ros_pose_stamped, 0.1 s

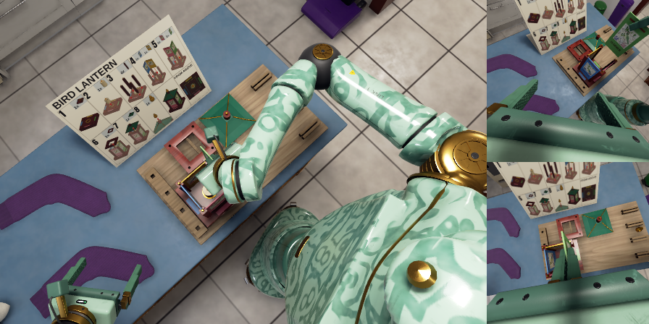R 433 -51 1187, 49 -13 -86, -26 -97 0, 2. L 479 266 1217, 28 -57 -78, -90 -44 0, 110. Base. Camera 278 56 1938, 12 -19 -98, -84 -54 0
right_pose: {position: {x: 0.4327, y: -0.0509, z: 1.1874}, orientation: {x: 0.957, y: -0.126, z: 0.260, w: 0.033}}
right_gripper: {position: 0.0020}
left_pose: {position: {x: 0.4792, y: 0.2656, z: 1.2168}, orientation: {x: 0.799, y: -0.500, z: 0.284, w: 0.177}}
left_gripper: {position: 0.1100}
base: {forward: 0.0000, left: 0.0000, turn_left: 0.000}

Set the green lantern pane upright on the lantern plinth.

right_pose: {position: {x: 0.4323, y: -0.0512, z: 1.1850}, orientation: {x: 0.957, y: -0.125, z: 0.260, w: 0.034}}
right_gripper: {position: 0.0000}
left_pose: {position: {x: 0.4792, y: 0.2658, z: 1.2167}, orientation: {x: 0.799, y: -0.500, z: 0.284, w: 0.177}}
base: {forward: 0.0002, left: -0.0002, turn_left: 0.000}
